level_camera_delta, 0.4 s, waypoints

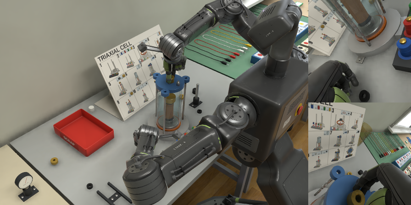R 67 710 1064, 1 100 1, 19 -1 98, 24, tips 16 26 124, 24 65 126, 6 65 125, -10 43 56, -22 42 51. L -12 951 896, 1 100 0, 13 0 -99, 18, tips 17 -24 106, 17 -71 108, 6 -43 74, -10 -40 66, -21 -39 60. Base. Camera 965, 0 62 79, 100 -1 0

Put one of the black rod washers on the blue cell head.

R500503500500500500485t502524492i498486496m499488495r500500500l500500500 L499511500500500500501t500500500i500500500m500500500r500500500l501500500
